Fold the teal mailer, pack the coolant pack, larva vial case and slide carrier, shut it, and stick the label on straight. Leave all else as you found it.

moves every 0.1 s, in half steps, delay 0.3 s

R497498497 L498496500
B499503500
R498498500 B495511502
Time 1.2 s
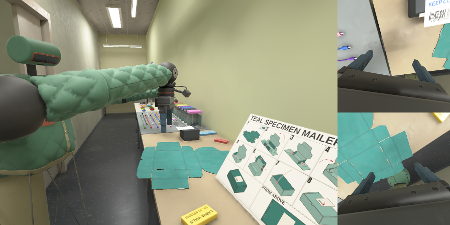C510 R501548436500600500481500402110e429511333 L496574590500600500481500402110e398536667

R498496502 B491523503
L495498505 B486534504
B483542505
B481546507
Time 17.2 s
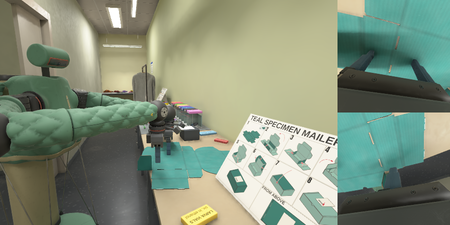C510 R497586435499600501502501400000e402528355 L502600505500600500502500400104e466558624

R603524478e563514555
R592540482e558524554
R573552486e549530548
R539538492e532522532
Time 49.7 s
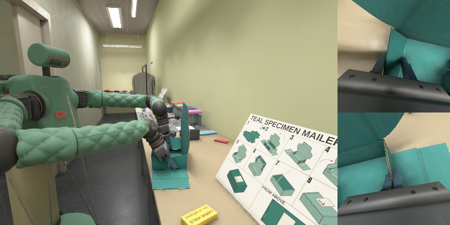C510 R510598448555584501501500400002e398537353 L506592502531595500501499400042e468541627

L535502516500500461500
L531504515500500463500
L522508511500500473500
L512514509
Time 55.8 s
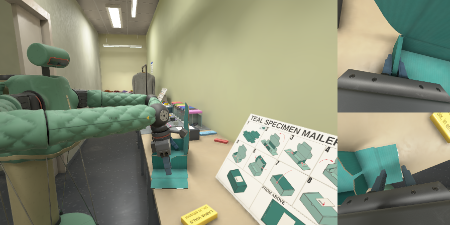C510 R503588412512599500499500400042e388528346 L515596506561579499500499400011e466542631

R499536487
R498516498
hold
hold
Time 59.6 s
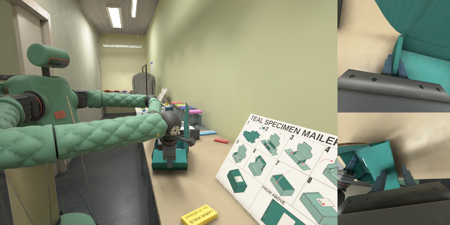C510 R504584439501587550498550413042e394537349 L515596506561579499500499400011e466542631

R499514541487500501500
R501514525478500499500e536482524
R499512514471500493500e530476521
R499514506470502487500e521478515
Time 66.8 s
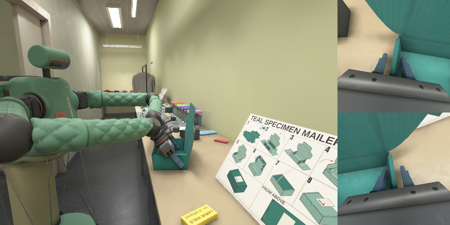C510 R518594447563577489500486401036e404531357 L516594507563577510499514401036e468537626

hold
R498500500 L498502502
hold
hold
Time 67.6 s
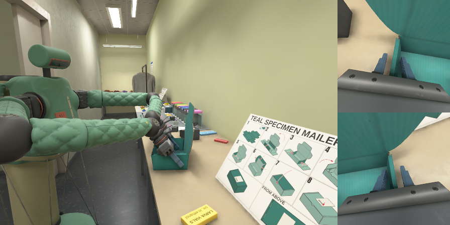C510 R517593447564576489499486401036e404531356 L515594507564576510499514401036e468537626

hold
L501502504498500500497
R500500500500500500497
hold
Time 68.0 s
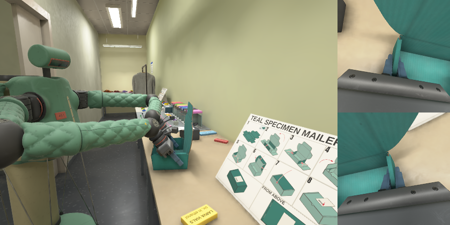C510 R517593448564577499499499400009e400533354 L515594506564577500499500400009e466541631

R500500502
R498506502 L500508502
R498514502 L500516502
R498520502 L500522502
R498526502 L499528504
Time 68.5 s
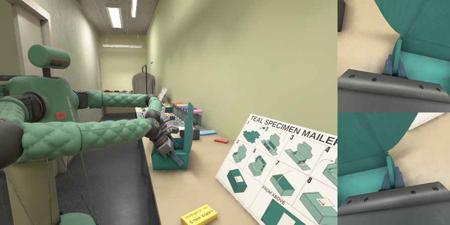C510 R517594448564577499500500400008e401533354 L515594506563577500500500400009e466541631

R498530502 L499534504e499522496
R498536502 L499540504e499522496
R498538502
hold
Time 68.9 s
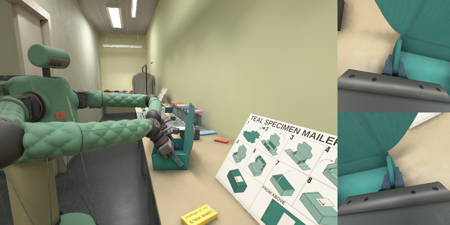C510 R517594448562578499499500400009e401534354 L515594506562579500500500400009e466541631

hold
hold
hold
hold
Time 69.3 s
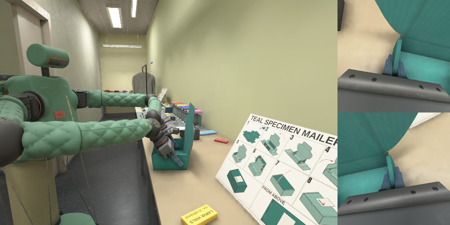C510 R517594448563578499499500400008e402534355 L515595506562578500500500400009e467541630

R498540502 L499542504
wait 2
R494518492491500496512 L502522511510502494511
R489500485482500496500e502490500 L505502515518502494500
R487496485482502496500 L507496516
L506494512506500493500
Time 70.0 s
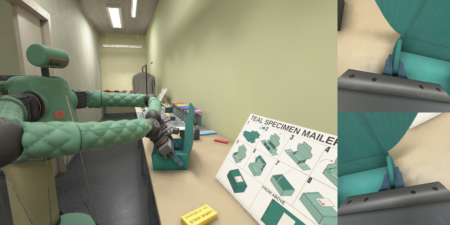C510 R517594448563578499500498400009e402534355 L515595506562578501499502400015e467541630

R493504496 L502504509
R495512497 L500512508e501502496
R495520497 L500520508e500508498
R495528497 L500528508
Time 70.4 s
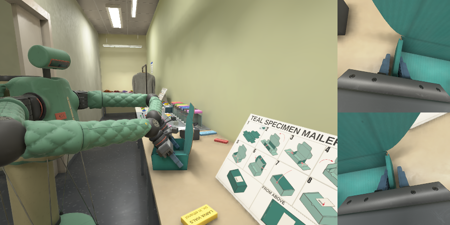C510 R516594447563577494499492400021e401532354 L516595507563578505499508400020e467540629

R495536497 L500536508
R497540497 L500542508
R497540497
hold
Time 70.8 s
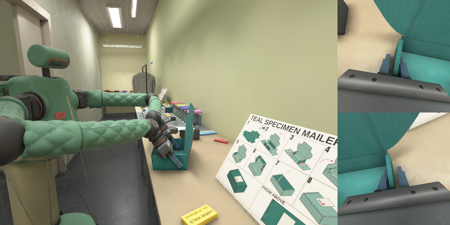C510 R516595447564577494499493400021e402532355 L516595507563578505499507400021e467539629

L502536509
hold
hold
R499532496496500491500
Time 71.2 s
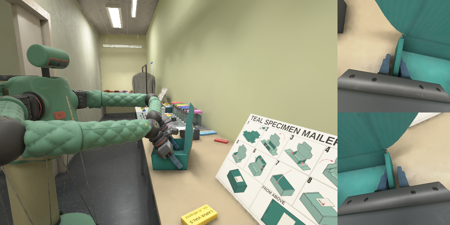C510 R516596447561579494500493400021e402533355 L516596507561579505499507400020e467540629

hold
hold
R501530496 L504532509
hold
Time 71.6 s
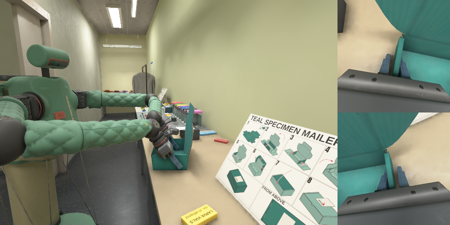C510 R516596447561579494500493400021e402533355 L516596507560580505499507400020e467540629

hold
hold
hold
hold
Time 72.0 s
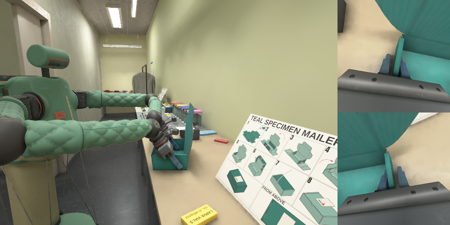C510 R516596447560580494500493400021e403533355 L516596507560580505499507400020e467540629

hold
hold
hold
hold
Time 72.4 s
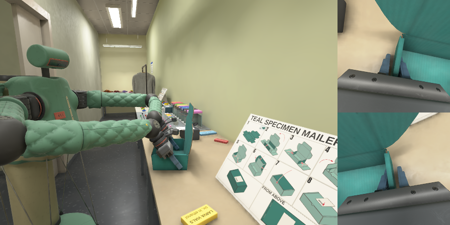C510 R516596447560580494500492400021e403533355 L516596507560580505499507400020e467540629

hold
R500530498 L505532507
R500532498 L505534505
R500534498 L505536505
R500536498 L505538503
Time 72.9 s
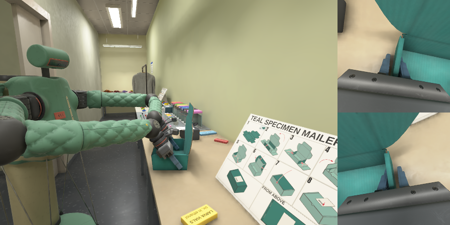C510 R516596447560580494500492400021e403532355 L516596507560580505499507400020e467540629

hold
hold
L505536505
hold
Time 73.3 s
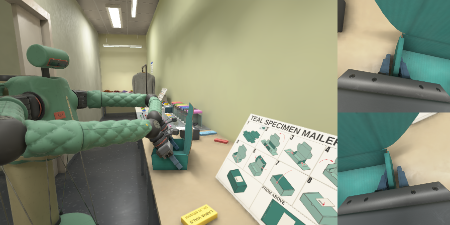C510 R516596447560580494500493400021e403533355 L515597507559580505499507400020e467541628

R502534498
hold
hold
hold
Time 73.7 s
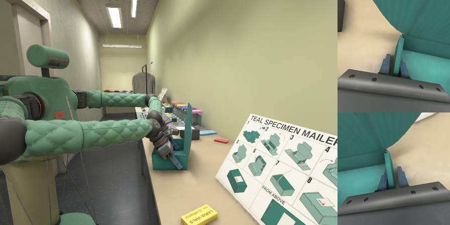C510 R516596447559580494500493400021e403533355 L515597507559581505499507400020e467541628

hold
hold
R502534498497500485515 L505536503503500484516
hold
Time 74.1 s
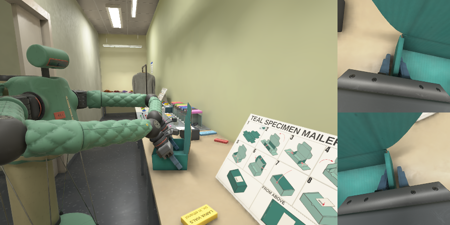C510 R516596447559580494500493400021e403533356 L515597507559581505499507400020e467541628

hold
hold
R502532498 L507532506
R502518498 L507520506
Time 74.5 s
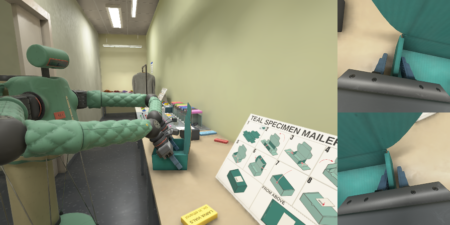C510 R516596447560580494500493400036e403533355 L515597507559581505499507400036e467541628

R502502500 L507504506
R502488500 L505488503
R502476500e502494498 L505478503e501488496
R500476502e504494501 L503480505e501490494
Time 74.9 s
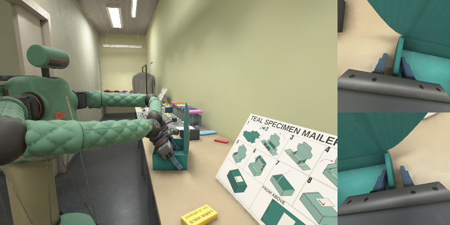C510 R516596447560580494500492400036e402533355 L515596507559580506499508400036e467540628

L497484503e501496494
Le501506494
hold
hold
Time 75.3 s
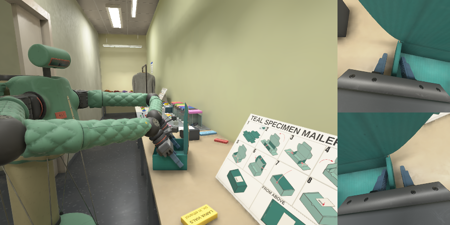C510 R516593447564577493500492400036e401531354 L517594508563577506499509400036e467538629

hold
R499500504 L500502502
R501500504
R499500504
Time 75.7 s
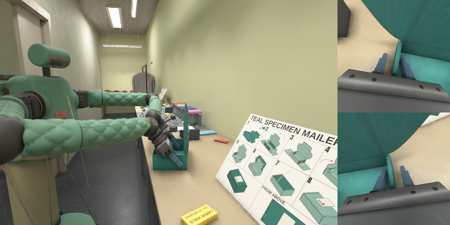C510 R516593447564576493500491400036e401531354 L516593507564577506499509400036e467538629

hold
L500500502
hold
R487478503 L487480503500500500534
R467442503 L467444503
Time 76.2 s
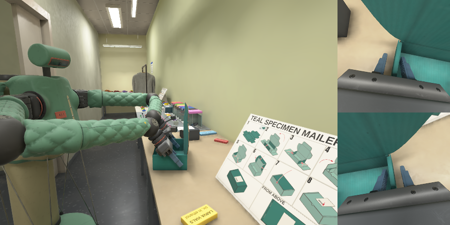C510 R516593447564576493500491400036e401531354 L517593507564577506499509400036e467538629

R451414499500498502500e479466485 L451416508e501466504
R446412492499496506500e471460481 L450410513e497460512
R455436482499490514500 L471428537498498502500
R468468468499482522500 L502456572497496505500
R479488458500476529500 L528476596498494508500
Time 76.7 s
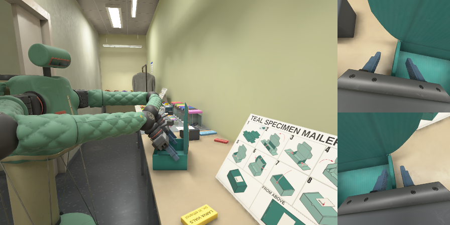C510 R509581446564577494501491400036e396524351 L510581508564577506499509400070e467531631

R481492455499474531500e487498495 L540486603498494508500e462496580
R479490454500474529500e480490489 L548490597498494508500e464494570
R478492452500474529500e483488492 L553490592496494507500e468498560
R478492452500476529500e491494496 L558496587496494507500e470508551
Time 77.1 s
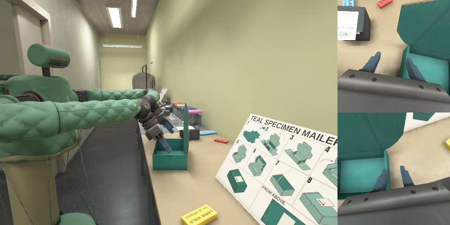C510 R503574439551586501515492401036e388521346 L511573523561579507501507400070e460529646

R479488454500476529500e498496500 L565496584496494507500e476508544
R483490465501480523500e505498503 L568502583498492508500e481510531
R490494481 L572502582498490510500e484512525
Re509500504 L572504573495490511500e491508512
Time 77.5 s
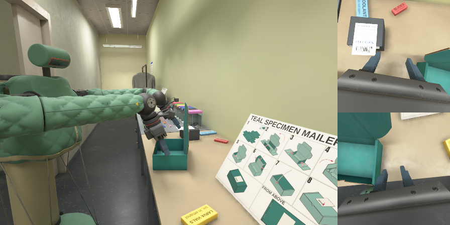C510 R499573429532594508534497406036e384518344 L523572541556582507505505400070e453528659

L574506572495490511500
L577508568495488511500
L580508565495486513500
L580514563495486513500
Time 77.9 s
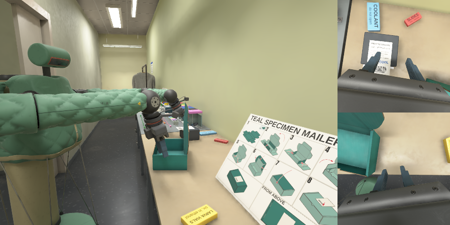C510 R497572426524597511540500409036e383518344 L538573557549587509512503401070e449529664

L578522563495486513500e521510472
R498496502 L572530563495486513500e521510470
L570534565495486515500
L568542564495486515500
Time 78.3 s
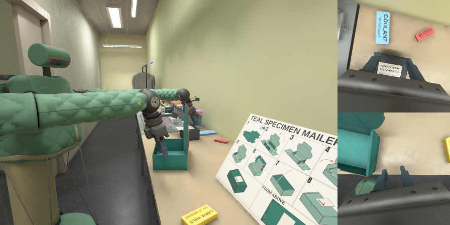C510 R498572426524597510540500408036e383518344 L555576571539591510521501402070e451531662

L563548559495486513500
L547542547496490509500
L521522523
hold
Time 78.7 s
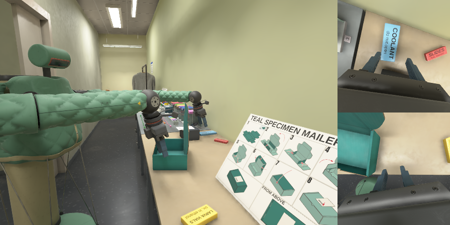C510 R498572426524597510540500408036e383518344 L570584584528596509531500405070e454534656

hold
hold
hold
hold
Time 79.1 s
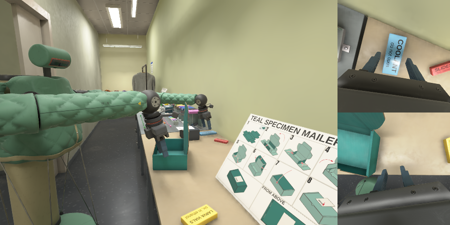C510 R498572426524597510540500408036e383518344 L574589589524597508533500406070e455536655

R498496500 L498496500
hold
hold
hold
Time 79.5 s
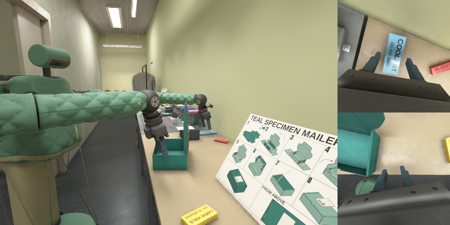C510 R498572426524597510540500408036e383518344 L574589589525597509533500406070e455536655

hold
L498514500
L498530498
L497542497e513520478
L496538499
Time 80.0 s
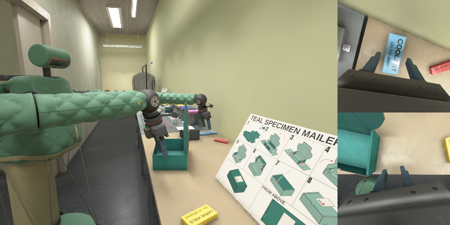C510 R497572426524597510540500408036e383518344 L574589588525597509533500406070e455536655

L498530500
L498522502
L498512502
hold
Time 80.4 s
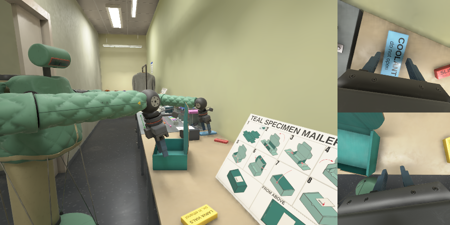C510 R498572426524597510540500408036e383518344 L574597588525597509534500406070e455539655

hold
hold
L498496500
hold
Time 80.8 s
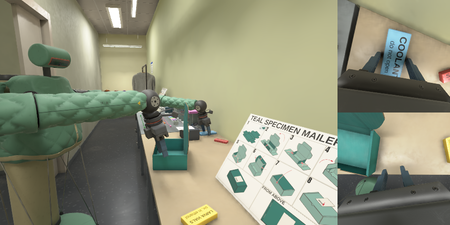C510 R497572426524597510540500408036e383518344 L574600588525597509533500406070e455540655

L498494500
hold
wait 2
R498498502500500500527 L498496502500500500496
hold
